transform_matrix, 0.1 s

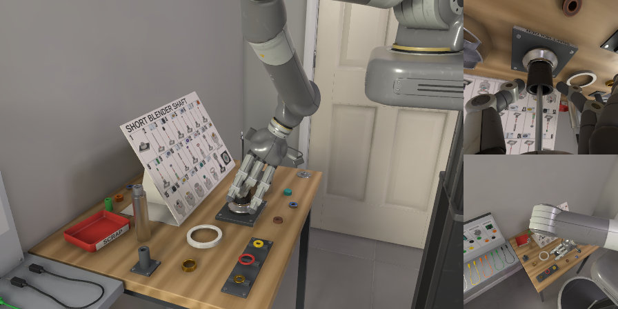R 449 29 867, 48 13 -87, -24 97 2, 58, tips 0 -42 176, 30 124 157, 0 40 178, -30 122 159. Base. Camera 155 885 1326, 33 -87 -38, -94 -35 -1
matrix: -0.844 -0.243 0.478 0.449 -0.203 0.970 0.134 0.029 -0.496 0.016 -0.868 0.867; gripper: 0.058; thumb: 0.000 -0.042 0.176; index: 0.030 0.124 0.157; middle: 0.000 0.040 0.178; ring: -0.030 0.122 0.159
base: 0.000 0.000 0.000

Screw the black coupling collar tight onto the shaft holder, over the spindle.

matrix: -0.734 -0.545 0.405 0.450 -0.463 0.838 0.289 0.027 -0.496 0.024 -0.868 0.867; gripper: 0.059; ring: -0.030 0.125 0.156
